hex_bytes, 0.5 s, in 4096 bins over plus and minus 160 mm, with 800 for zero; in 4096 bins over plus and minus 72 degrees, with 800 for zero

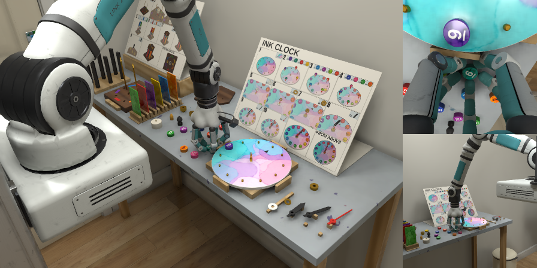R -24 705 996, 0 100 0, -100 0 9, 29, tips 0 -22 147, 22 -7 147, 13 18 146, -13 18 147, -22 -7 146. Base. Camera 721, -4 55 83, 100 7 0

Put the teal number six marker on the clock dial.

800800800800800800F668008917BB73383F79B78876079F87775E7978C683C79E800800800
